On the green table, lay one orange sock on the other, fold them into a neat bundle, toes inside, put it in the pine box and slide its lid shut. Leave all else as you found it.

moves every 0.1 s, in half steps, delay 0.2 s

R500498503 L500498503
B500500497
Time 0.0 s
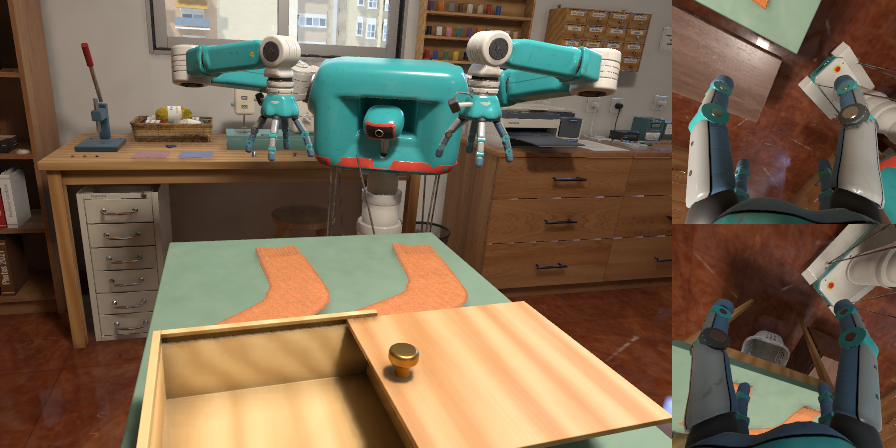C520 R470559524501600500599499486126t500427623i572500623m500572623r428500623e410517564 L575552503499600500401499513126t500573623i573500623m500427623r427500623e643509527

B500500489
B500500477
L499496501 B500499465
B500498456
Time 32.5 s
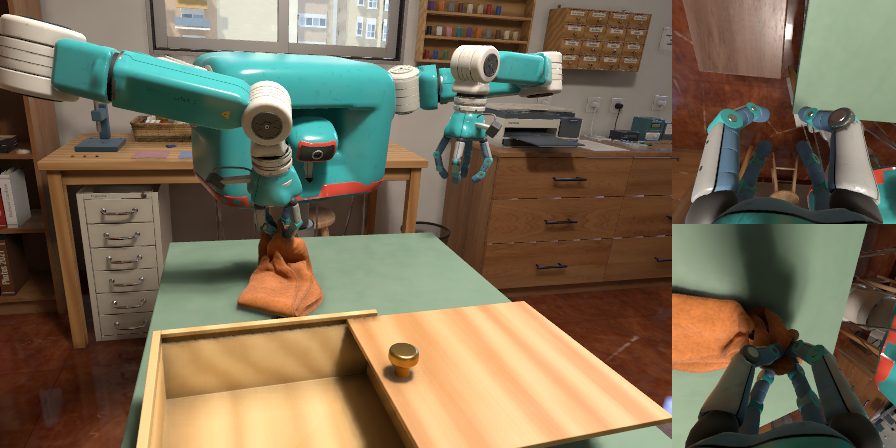C520 R479574433505590543561463570001t500491623i509500623m500506625r487500622e405512409 L565560486500600500455500410047t500530623i530500623m500470623r470500623e616511536

R502512436534514504500
R505518434532514506500
R505522434532512506500
R504520436531510504500
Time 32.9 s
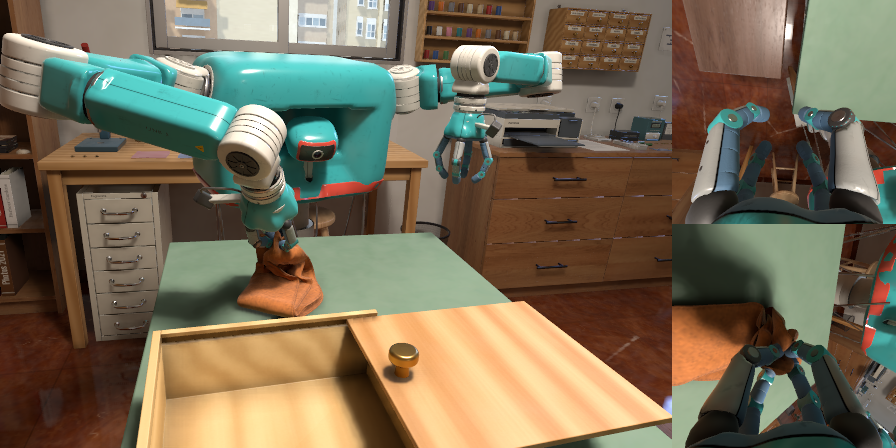C520 R480576420509576564570449551001t500491623i509500623m500506625r487500622e408520408 L565560486500600500455500410047t500530623i530500623m500470623r470500623e616511536

R504518439528510504500
R504514453521510505500
R501506477
hold
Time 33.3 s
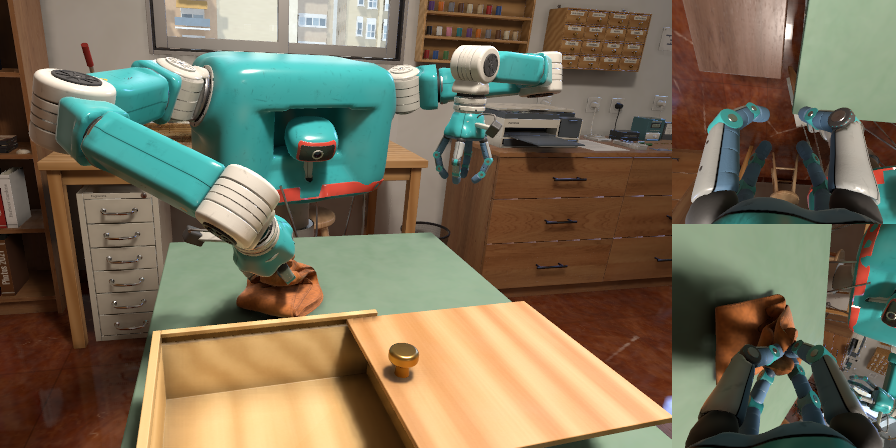C520 R481580407511561579575443533001t500491623i509500623m500506625r487500622e419530407 L565560486500600500455500410047t500530623i530500623m500470623r470500623e616511536

R499496501500500500500
hold
hold
hold
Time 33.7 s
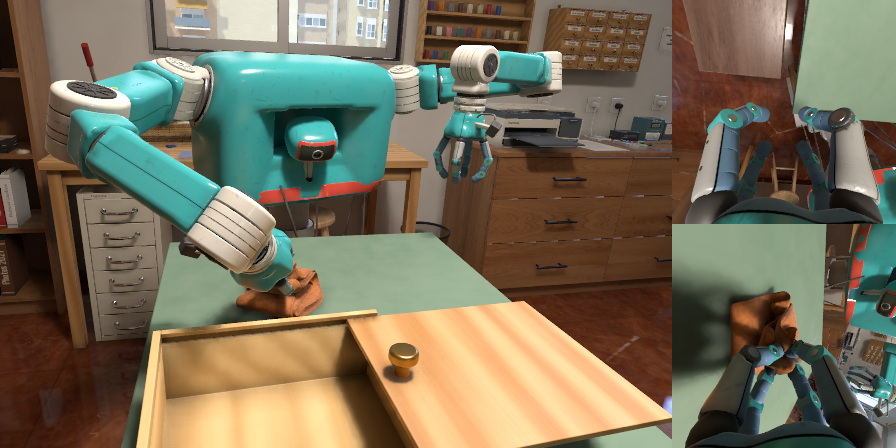C520 R481581405512558580576442530001t500491623i509500623m500506625r487500622e419530407 L565560486500600500455500410047t500530623i530500623m500470623r470500623e616511536

R500496500t500512493i483500490
R499494499t500500499i495500497m500493495r504500499
R499492499t500468506i528500506m500529505r473500507
R497486497496498498500t500442502i557500502m500560500r448500503
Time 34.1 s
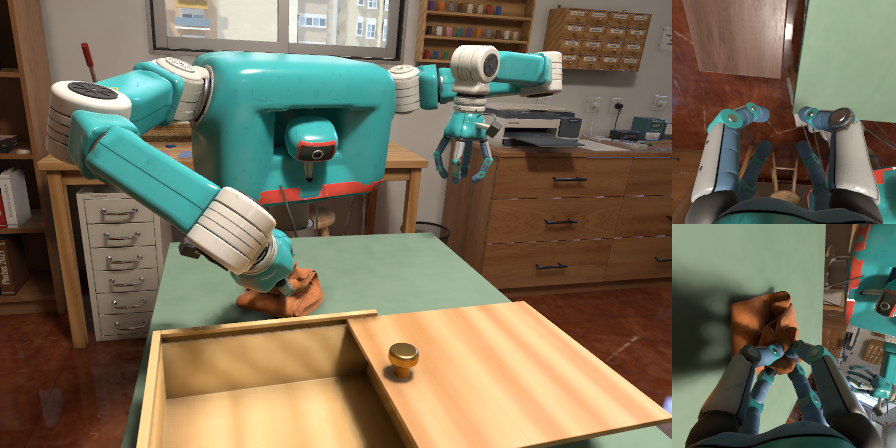C520 R481580405512558580576443530002t500491623i509500623m500506625r487500622e420530407 L565560486500600500455500410047t500530623i530500623m500470623r470500623e616511536

R499474490487490498500i559500500m500560500r444500499e503474500
R498460483479484495500t500465495i543500495m500546494e504462499
R497456484475480493500t500484495i521500494e500458500
R496458487472478493500m500510496e500458500
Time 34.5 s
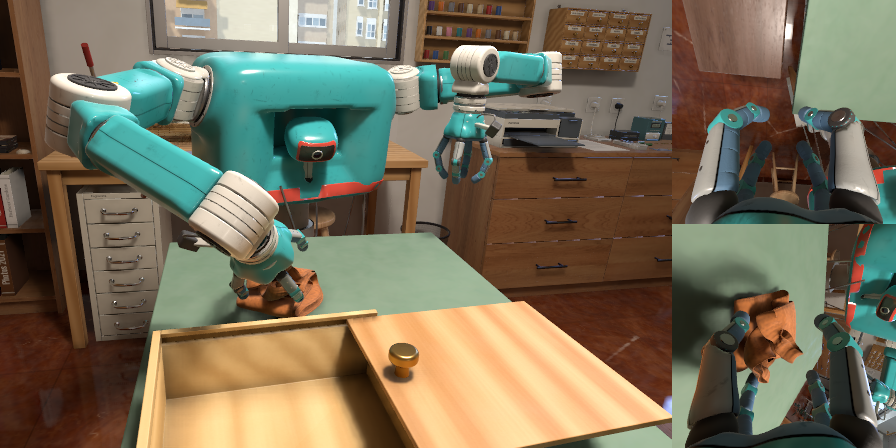C520 R481576403508565576573444540114t500435626i564500626m500563627r435500626e420526406 L565560486500600500455500411047t500530623i530500623m500470623r470500623e616512536

R500470497472478493500e494462503
R503482506472478493500
R501490513469478493500
R502494520471478492500
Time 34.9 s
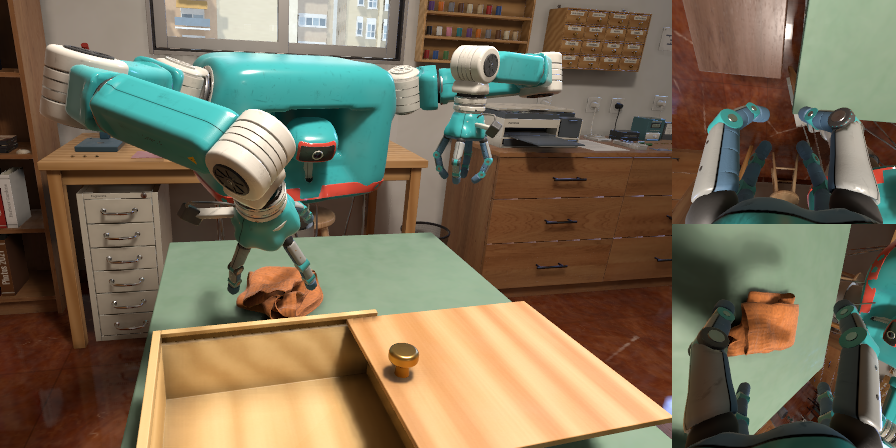C520 R480570401501579561561451562126t500428623i572500623m500572623r428500623e419517407 L565560486500600500455500410047t500530623i530500623m500470623r470500623e616511536

R503498521472478493500
R503500521472478493500
R503498521472478493500
R503498521471478492500
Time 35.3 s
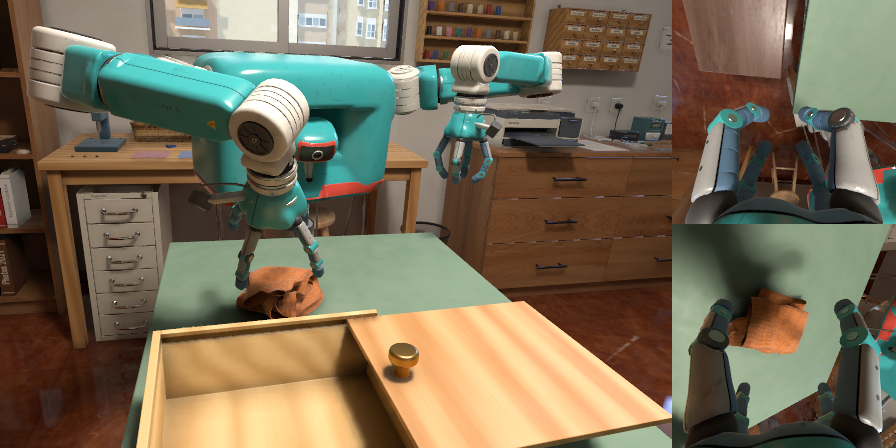C520 R481570405497590543547464580126t500427623i573500623m500573623r428500623e415513408 L565560486500600500455500410047t500530623i530500623m500470623r470500623e616512536

R503498521469478493500
R502500520472478493500
R503500521472478493500e491480505
R502500520472478493500
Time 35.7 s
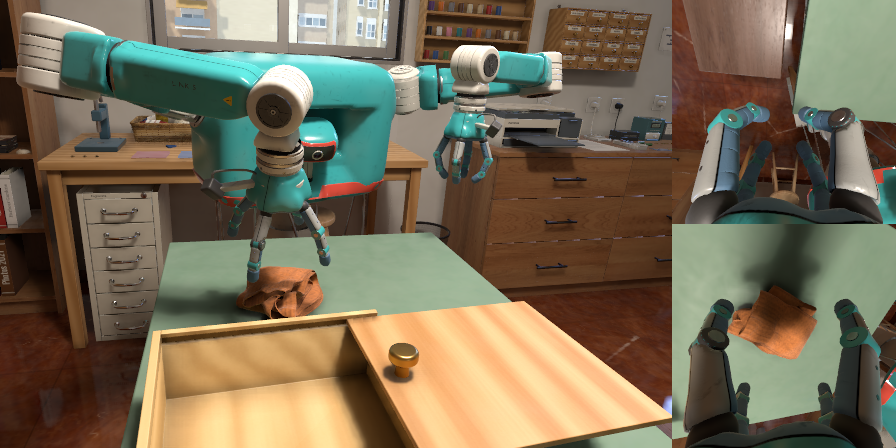C520 R482571408496597524533478592126t500427623i573500623m500573623r428500623e413510408 L565560486500600500455500410047t500530623i530500623m500470623r470500623e616512536

R502500520473480494500
R501498518478482493500
R499498511486490497500
hold
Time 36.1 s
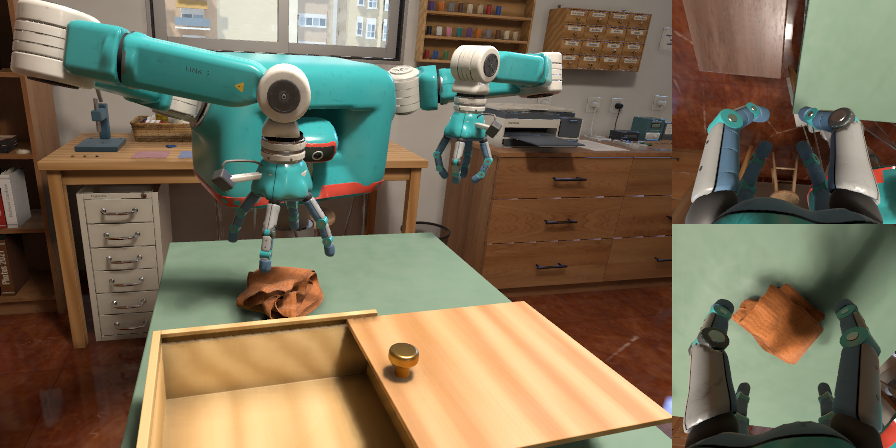C520 R483571412500600502516498599126t500427623i573500623m500573623r428500623e411506409 L565560486500600500455500410047t500530623i530500623m500470623r470500623e616512536

R500498500500500500500
hold
R499502501
R499522499500494500500
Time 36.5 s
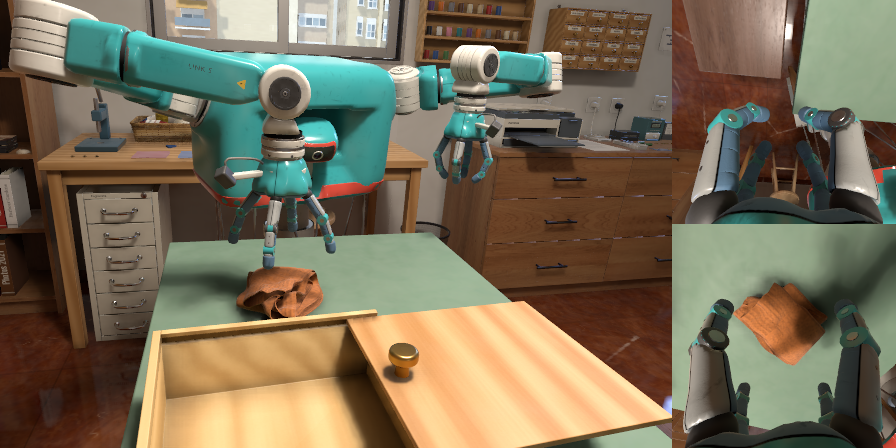C520 R483571412500600500515500599126t500427623i573500623m500573623r428500623e411506409 L565560486500600500455500410047t500530623i530500623m500470623r470500623e616512536

R500546494500488500500
R499560493500490500500
R499560496500494500500
R500556500
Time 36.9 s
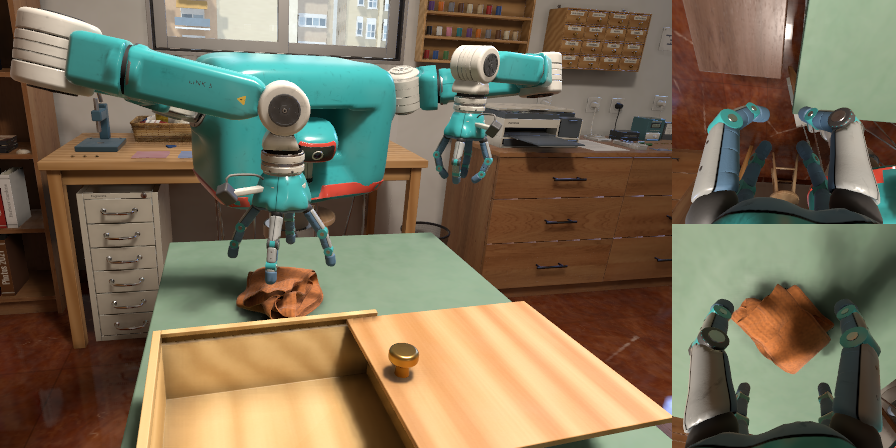C520 R483580411500600500509500600126t500427623i573500623m500573623r428500623e411511408 L565560486500600500455500410047t500530623i530500623m500470623r470500623e616512536

R499550501e509520495
R499540501
R501526501
R499514501
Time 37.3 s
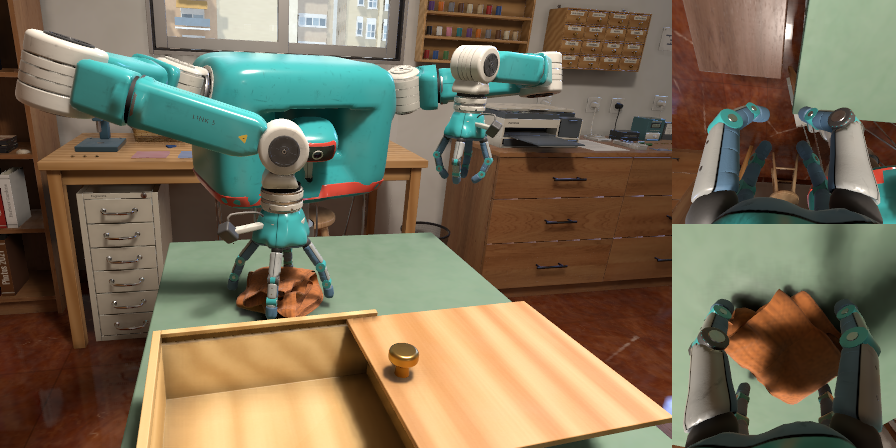C520 R483591410500600500508500600126t500427623i573500623m500573623r428500623e413516407 L565560486500600500455500410047t500530623i530500623m500470623r470500623e616511536

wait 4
Rt500505500i495500500m500495500r505500500
Rt500512500i487500500m500488500r513500500
Rt500512500m500488500
Rt500511500i488500500m500488500r512500500
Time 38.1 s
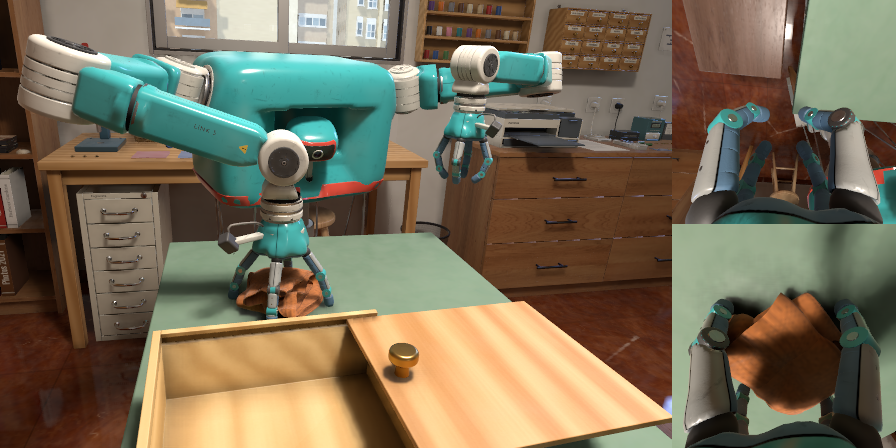C520 R483593411500600500508500600126t500428623i572500623m500572623r428500623e413517407 L565560486500600500455500410047t500530623i530500623m500470623r470500623e616511536

Rt500508500i488500500m500488500r512500500
Rt500507500i487500500m500487500r513500500
Rt500506500i487500500m500487500r513500500
Rt500506500i487500500m500487500r513500500
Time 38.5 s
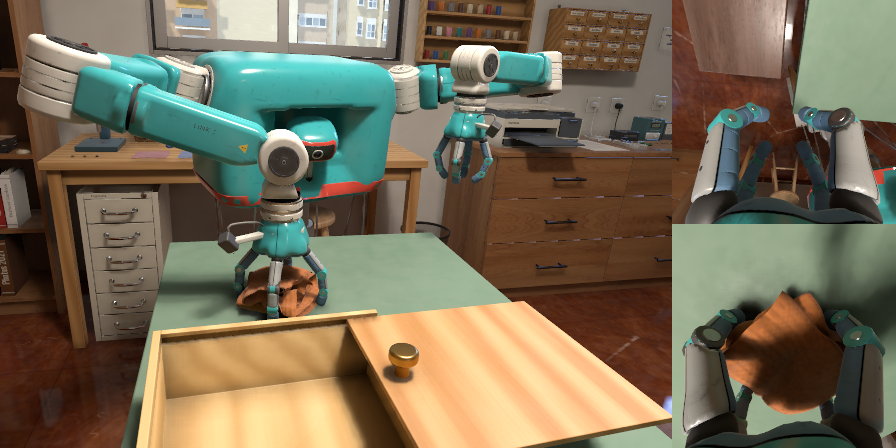C520 R483593411500600500508500600102t500442623i556500623m500557623r443500623e413517407 L565560486500600500455500410047t500530623i530500623m500470623r470500623e616511536

Rt500506500i487500500m500487500r513500500
Rt500507500i489500500m500488500r512500500
Rt500508500i495500500m500495500r505500500
Rt500509500i495500500m500495500r505500500
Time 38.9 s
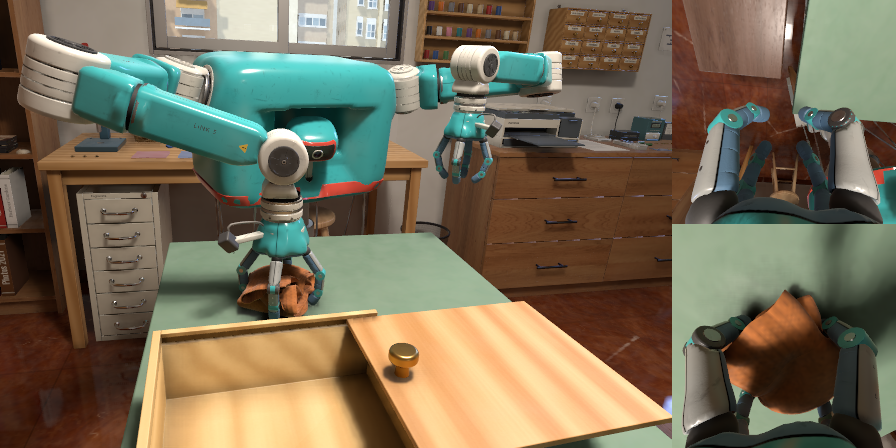C520 R483593411500600500508500600082t500449623i543500623m500544623r456500623e413517407 L565560486500600500455500410047t500530623i530500623m500470623r470500623e616511536

Rt500509500m500495500r504500500
Rt500502500i494500500r505500500
Rt500506499i487500498m500486498r513500498
Rt500510498i480500496m500480496r520500496
